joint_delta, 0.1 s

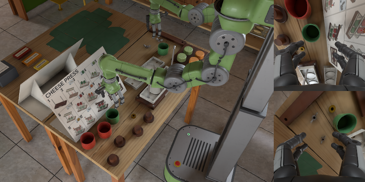R joints 20 14 33 45 37 -113 -116, 553 -371 106, 0 0 -100, -68 73 0, 71, tips 18 -43 147, 18 43 147, -18 43 147, -18 -44 146. L joints 7 1 42 54 140 119 -70, 535 245 117, 0 0 -100, 92 -39 0, 84, tips 18 50 146, 18 -50 147, -18 -50 147, -18 49 147. Torso joints 830. Base. Camera 70 985 1203, 26 -59 -76, -91 -41 0

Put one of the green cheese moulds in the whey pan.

R501509492493497506495501t500499500i500500500m500500500r500500500 L497506496496500498504501t500500500i500500500m500500500r500500500 B479547465
